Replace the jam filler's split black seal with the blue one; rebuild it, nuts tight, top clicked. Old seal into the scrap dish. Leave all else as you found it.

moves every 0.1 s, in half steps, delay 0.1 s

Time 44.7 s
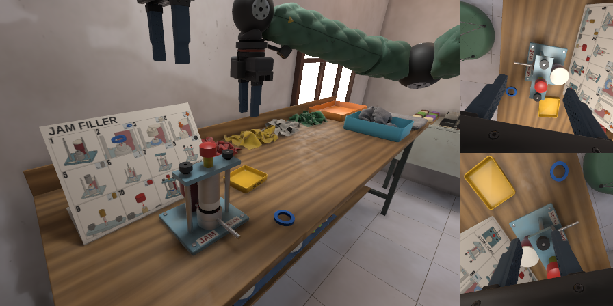C525 R513538391501600500529500404039e633511415 L477506352500600500438500578075e427477239

R502498498500620500500
R502498498500622500500
R503498496500622500500
R500498498502620500500e481552465
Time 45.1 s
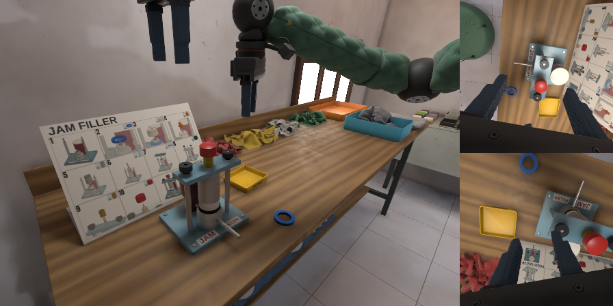C525 R513538391501600499446499416039e632521410 L477506352500600500438500578075e427477239

R500498498502618500500
R502498498500622500500
R502496498500616500500e480538471
R502498498500612498500e484522484
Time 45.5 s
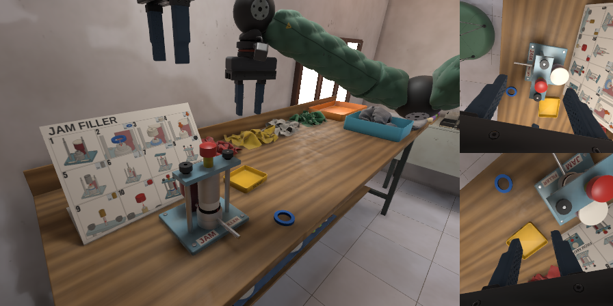C525 R513538391499600499401499485039e630531403 L477506351500600500438500578075e427477239

R502498498500578498500
Re492498499
hold
hold
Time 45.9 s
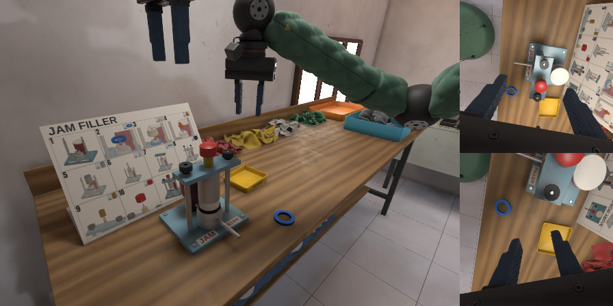C525 R513538391500600499405500530039e629532402 L477506352500600500438500578075e427477239

R502496498500500500500
hold
R502496498500500502461
hold
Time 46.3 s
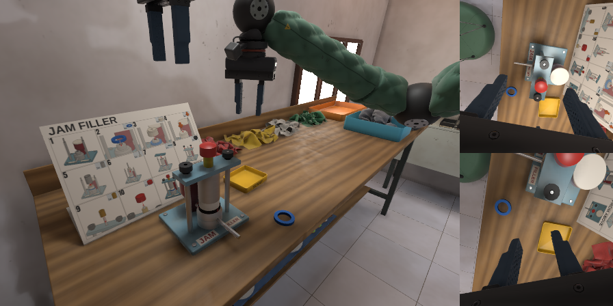C525 R513538391500600499405500530039e629532402 L477506351500600500438500578075e427477239

hold
hold
hold
hold
